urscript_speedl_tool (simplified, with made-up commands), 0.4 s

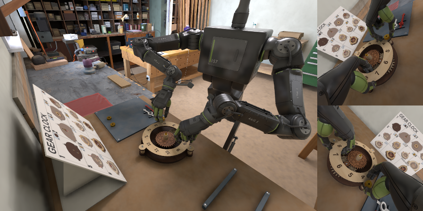R 30 450 585, 1 100 -1, -60 0 -80, 29, tips 16 25 124, 24 69 125, 6 69 125, -10 41 62, -21 40 57. L 126 467 451, -2 100 0, 100 2 -6, 27, tips 15 -27 124, 24 -67 125, 6 -71 125, -10 -43 56, -22 -42 51. Base. Camera 1362, 1 54 84, 100 -2 0

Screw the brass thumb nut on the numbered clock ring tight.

right: speedl(in_tool([-0.001, 0.000, 0.000, 0.00, 0.00, 0.00]), a=5)
right: rq_move(172)
right: set_thumb([0.003, 0.007, 0.000])
right: set_index([0.000, 0.000, 0.000])
right: set_middle([0.000, 0.000, 0.000])
right: set_ring([0.000, 0.000, 0.007])
right: set_little([-0.001, 0.000, 0.003])
left: speedl(in_tool([0.000, 0.000, 0.000, 0.00, 0.00, 0.00]), a=5)
left: rq_move(223)
left: set_thumb([0.000, 0.000, 0.000])
left: set_index([0.000, 0.000, 0.000])
left: set_middle([0.000, 0.000, 0.000])
left: set_ring([0.000, 0.000, 0.000])
left: set_little([0.000, 0.000, 0.000])
set_base([0.000, 0.000, 0.000])
